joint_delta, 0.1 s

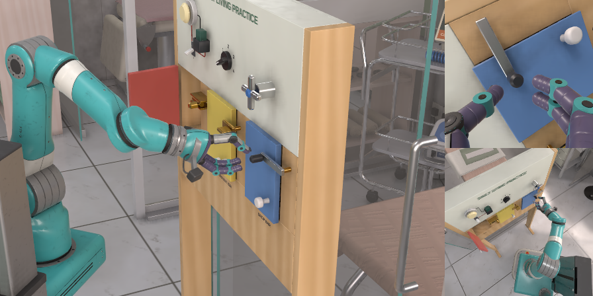R joints 104 1 116 72 53 80, 111 -450 1143, 54 -76 -36, 10 48 -87, 27, tips 0 -22 122, 10 19 123, -10 19 123. Torso joints 504. Camera -1133 -884 1766, 85 32 -42, 35 -94 0

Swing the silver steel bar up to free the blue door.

R470542514647496359493t500504500i500497500m500497500
